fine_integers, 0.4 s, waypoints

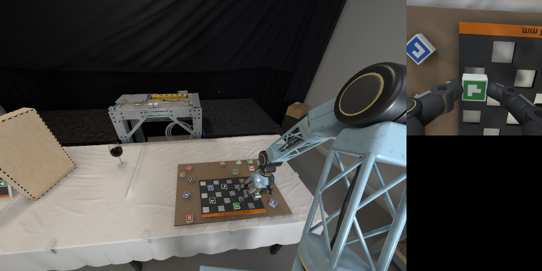R 555 -68 815, 0 0 -100, -17 98 0, 28, tips 0 -26 175, 30 96 176, 0 25 178, -30 97 176. Base. Head 5 35. Camera 28 210 1584, 81 6 -58, 8 -100 0
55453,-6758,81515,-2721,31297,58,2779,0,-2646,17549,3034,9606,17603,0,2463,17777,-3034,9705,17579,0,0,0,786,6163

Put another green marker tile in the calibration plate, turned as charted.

55377,-6756,80130,-2699,31265,212,1331,0,-1032,17002,3034,9570,17620,0,-206,16690,-3034,9647,17609,-1,0,-1,788,6162
